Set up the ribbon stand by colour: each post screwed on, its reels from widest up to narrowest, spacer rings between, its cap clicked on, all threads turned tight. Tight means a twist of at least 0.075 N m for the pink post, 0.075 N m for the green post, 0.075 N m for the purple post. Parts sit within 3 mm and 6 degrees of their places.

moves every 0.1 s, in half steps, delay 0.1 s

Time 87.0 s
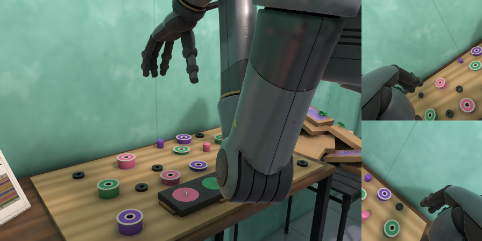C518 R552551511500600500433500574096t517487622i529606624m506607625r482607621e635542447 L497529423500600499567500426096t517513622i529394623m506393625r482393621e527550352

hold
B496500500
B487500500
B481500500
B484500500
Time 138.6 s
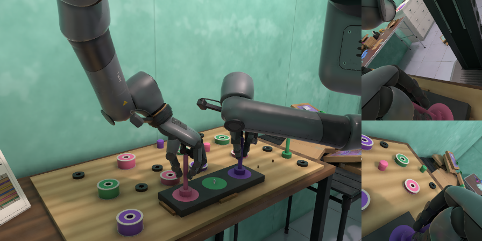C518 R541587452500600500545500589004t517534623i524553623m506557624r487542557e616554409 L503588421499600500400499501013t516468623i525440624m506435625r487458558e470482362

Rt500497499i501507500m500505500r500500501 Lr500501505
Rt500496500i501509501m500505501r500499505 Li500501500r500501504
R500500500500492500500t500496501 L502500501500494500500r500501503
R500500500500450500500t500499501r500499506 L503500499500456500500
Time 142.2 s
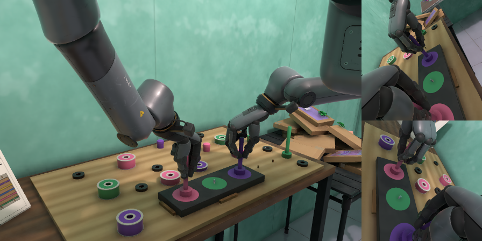C518 R543588450500600500401500516000t518540623i524555622m506557625r487541557e656533451 L504588421500600500437500423000t517462623i524448623m506444625r487458557e466479345

R496498507502618501500 L497500501497606501500
R498500508502620501500 L499500502497600501500t501478491i499508497m500512494
R497500510503620499500e397546402 L499500502499564502500t500492498i500503499m500504498
R498500508501618498500e385530420 L500500500499526502500t500501500i500499500m500499500
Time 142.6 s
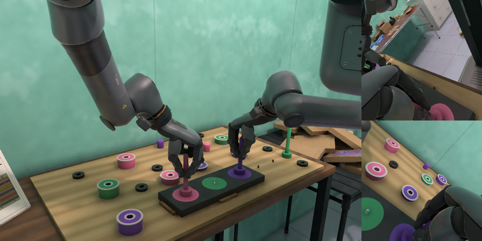C518 R541588450500600499449501586000t518539623i524555623m506556624r486542556e644551423 L503588421500600500401500489000t517462623i524448624m506444625r487458557e468482359

R499500509501618498500e380514428 L500500500499508502500t500501500i500499500
R499500509500610500500t501522490i500494497m500489494e387502451 Lt500501500i500498500m500498500
R500500507501572498500t500508497i500498499m500496498e429496487 Lt500502500i500498500m500498500
R501498505501530498500t500499500i500501500m500501500 Lt500505500i501493500m500494500r500501502
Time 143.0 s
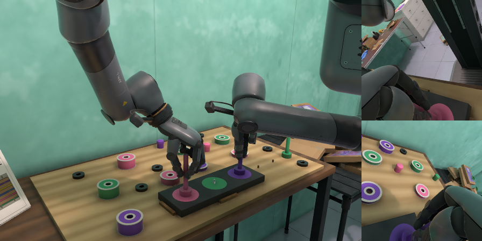C518 R541588451500600499532501595000t518538623i524555623m506556624r486542556e620554408 L503587421499600500400499501003t517464623i524446624m506442625r487458557e469482362

R502498504500510500500i500502500m500501500 Lt500506500i501491500m500494499r500501505
Rt501499500i500503500m500502500 Lt500504500i501490500r500501505
Rt501500499i500503500m500503500 L502500501i500496501m500499500r500501506
Rt500496499i500506501m500506500r500499502 Lr500501505
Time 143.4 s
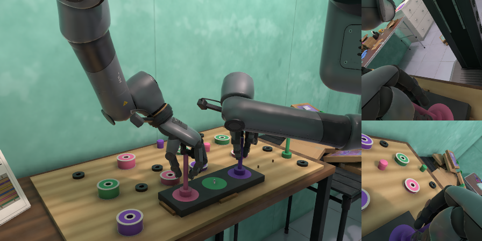C518 R541587452500600500546500589006t518535624i524556623m506557624r486542556e616554408 L503588421499600500400499501016t517469623i525437624m506436624r487459561e469482362

Rt499495499r500499505 Lm500501500
Rt499495500i500504501r500498506 Lm500501500r500500502
R500500500500472500500t499498500i500502501r500499506e529504521 L500500500500476500500
R500500500500426500500t499500501r500499505 L503500499501432498500r500500501
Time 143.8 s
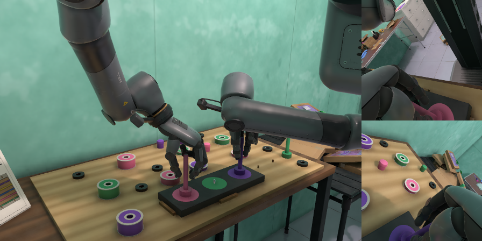C518 R541587452500600500546500589016t517530623i525562624m506563624r487541561e616554408 L503588421499600500400499501017t517470623i525436625m506436624r487460566e469482362

R503500499500394500500r500500504e613496565 L503498499501404498500
R505498496500382500500 L504496500501394498500
R505498496500382500500e614464587 L504498500500392500500
R502500497499382502500 L503500502500392500500
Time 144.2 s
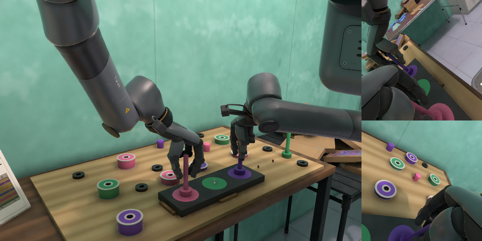C518 R541588452501600500478500597017t517530624i525563624m506563625r487540566e636553421 L503588421500600499419500442016t517470623i525436625m506436625r487460567e466481349

R500500500499382502500e586430607 L500500504503394499500
R502498501499380502500 L500500504503394499500
R503498499497384501500 L501498503502394501500
R503498499497388501500 L502500501499398502500
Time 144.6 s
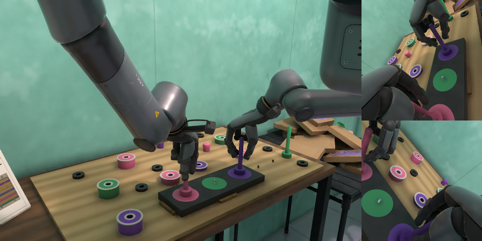C518 R542588451501600501410500543017t517530624i525563624m506563625r487540566e654538444 L504588422501600500485500401016t517470623i525436625m506436625r487460567e466478345

R502496501497392501500 L500500500500404500500t500496500i500505500m500505500e505540531
R501496503498400499500 L500500500500410500500i499506500
R500498504498406499500t500503500m500498500 L500500500499416502500t500496500i499506500m500505500e512546544
R500500504498406499500t500506500i500496500m500495500e430444554 L500500500499444502500t500496500i499506500m500505500
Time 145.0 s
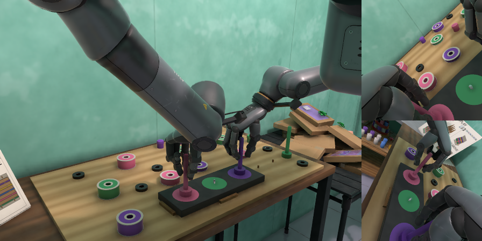C518 R543588451501600501406501465017t517530624i525563624m506563625r487540566e650515469 L504587423501600500555499417010t517467623i525440625m506440625r487460567e467485350

R501498503497402501500t500506500 L503500499501478503500t500496500i499506500m500505500
R500496500497396501500t500506500i500496500m500495500 Lt499500500m500501499
R498496499498390499500t500506500i500496500m500500499 Lt501490497i500506498m500505497r500500499
R498496499499406497500t500506499i500501500m500501499 Lt502479491i499511494m500511493r500500497
